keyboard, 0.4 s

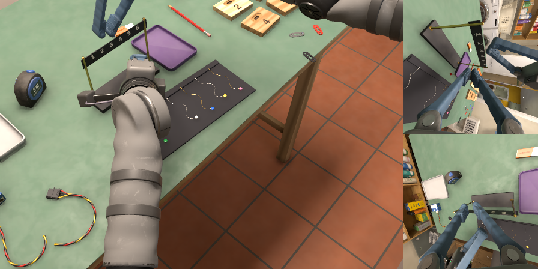R -195 580 702, -43 88 -21, 59 45 67, 12. L -124 619 640, -14 41 90, 11 -90 42, 0. Camera 748, 1 80 60, 100 -1 0

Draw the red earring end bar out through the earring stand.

R> f5 L> a19 f1 w15 i4 j5
